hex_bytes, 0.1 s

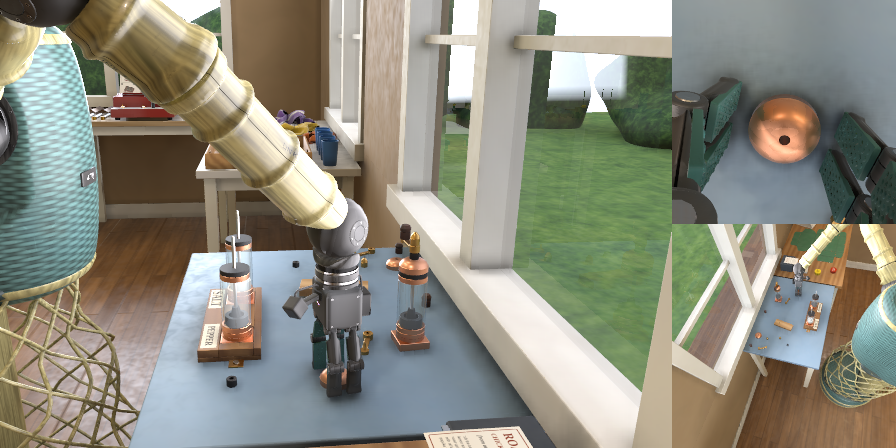R 5 490 815, 0 100 0, -29 0 96, 69. Base. Camera 1310, 0 30 95, 100 -1 0

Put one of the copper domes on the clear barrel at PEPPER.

800800800800800800BCD800800800
